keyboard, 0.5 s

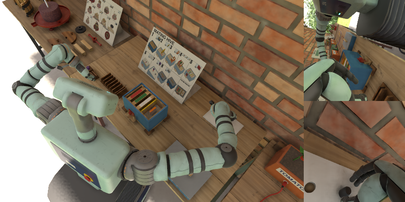R 431 1036 523, 0 100 0, 98 0 22, 32, tips 12 17 105, 18 62 105, 3 62 105. L -331 870 702, 33 91 26, -68 4 73, 14, tips 13 -21 104, 13 -58 105, 6 -37 62. Base. Camera 1071, 0 85 53, 100 0 0

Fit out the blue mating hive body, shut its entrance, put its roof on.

R> f14 s1 x2 thumb 0 3 0 index 1 -1 1
